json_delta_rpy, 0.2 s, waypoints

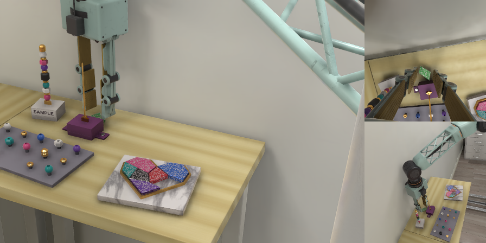R 766 786 47, -1 0 -100, -31 -95 0, 48. Camera -129 234 560, 82 32 -47, 38 -92 3

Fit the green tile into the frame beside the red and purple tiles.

{"arm": {"position": {"x": 0.7, "y": 0.7, "z": -10.1}, "rotation": {"roll": 0.1, "pitch": -0.1, "yaw": 0.0}}}
